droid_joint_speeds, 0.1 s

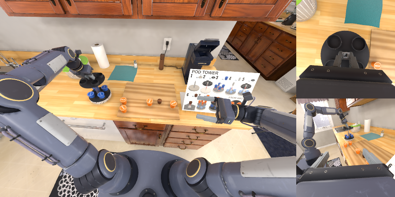R joints 33 1 -6 119 54 92 52, 332 -217 1163, 26 95 -18, 96 -28 -7, 110. L joints 28 22 13 72 -18 59 -15, 562 441 1111, 40 0 -92, 1 -100 0, 21. Torso joints 539. Base. Camera 48 6 1548, 63 5 -77, 8 -100 0

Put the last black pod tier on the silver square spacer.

[0.00, -0.01, 0.00, 0.00, 0.00, 0.00, 0.00, 0.00, 0.06, 0.05, -0.03, 0.12, 0.02, -0.18, -0.04, 0.86, -0.001, 0.000, 0.000, 0.00]
